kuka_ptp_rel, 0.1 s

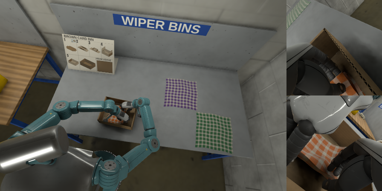R joints 54 39 -45 78 96 -76 -68, 515 -187 851, 0 14 -99, 1 99 14, 19, tips 15 30 125, 21 63 125, 4 64 125. L joints 78 -11 -87 65 76 -60 -17, 425 -186 852, 1 14 -99, 0 99 14, 17, tips 15 -31 124, 21 -63 125, 4 -63 125. Torso joints 280. Base. Camera 109 -358 1978, 44 5 -90, 20 -98 5

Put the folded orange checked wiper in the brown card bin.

R: PTP_REL {A1 1.38, A2 0.97, A3 -1.04, A4 0.93, A5 1.22, A6 0.00, A7 1.05}
R: GRIP(24.9)
R: SET_thumb({thumb_x -0.1, thumb_y -2.1, thumb_z -0.1})
R: SET_index({index_x 0.2, index_y 2.4, index_z 0.1})
L: PTP_REL {A1 1.11, A2 0.30, A3 1.07, A4 0.76, A5 0.98, A6 -0.97, A7 0.28}
L: GRIP(24.8)
L: SET_middle({middle_x 0.0, middle_y -2.0, middle_z -0.2})
